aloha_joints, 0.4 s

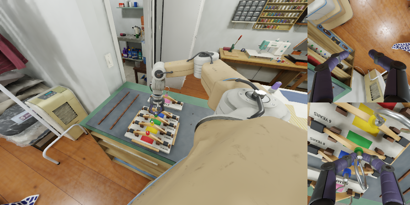R joints 86 61 -100 97 -75 -4 81, 366 -420 118, 3 2 -100, 71 70 3, 5, tips 0 -10 144, 0 12 145. L joints 111 33 -110 109 -77 14 51, 374 249 228, -1 0 -100, 39 92 0, 41, tips 0 29 146, 0 -29 146. Torso joints 636. Base. Head -48 43. Camera 71 -63 651, 49 -55 -68, -75 -67 0
[1.936, 0.583, -1.923, 1.896, -1.339, 0.239, 0.882, 0.33, 0.000, 0.029, 0.146, 0.000, -0.029, 0.146, 1.498, 1.063, -1.741, 1.690, -1.305, -0.066, 1.417, 0.04, 0.000, -0.010, 0.144, 0.000, 0.012, 0.145, 0.636, 0.000, 0.000, 0.000, -0.842, 0.749]

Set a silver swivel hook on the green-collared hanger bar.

[1.935, 0.582, -1.924, 1.895, -1.338, 0.238, 0.881, 0.33, 0.000, 0.029, 0.146, 0.000, -0.029, 0.146, 1.508, 1.047, -1.760, 1.705, -1.308, -0.091, 2.324, 0.00, 0.000, 0.019, 0.126, 0.000, -0.032, 0.114, 0.636, 0.000, 0.000, 0.000, -0.841, 0.749]
